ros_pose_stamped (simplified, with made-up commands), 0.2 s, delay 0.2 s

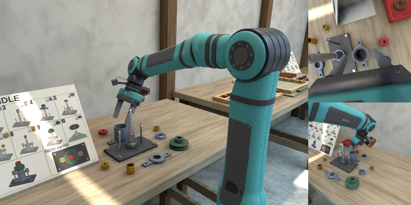R 575 113 102, -5 45 -89, 99 12 0, 78. Base. Camera -325 541 489, 80 -52 -31, -55 -84 0
pose: {position: {x: 0.5753, y: 0.1126, z: 0.1021}, orientation: {x: -0.645, y: -0.728, z: -0.154, w: 0.175}}
gripper: {position: 0.0785}
base: {forward: 0.0000, left: 0.0000, turn_left: 0.000}

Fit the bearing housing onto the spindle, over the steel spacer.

pose: {position: {x: 0.5759, y: 0.1126, z: 0.0686}, orientation: {x: -0.645, y: -0.728, z: -0.154, w: 0.175}}
base: {forward: -0.0001, left: 0.0001, turn_left: 0.000}
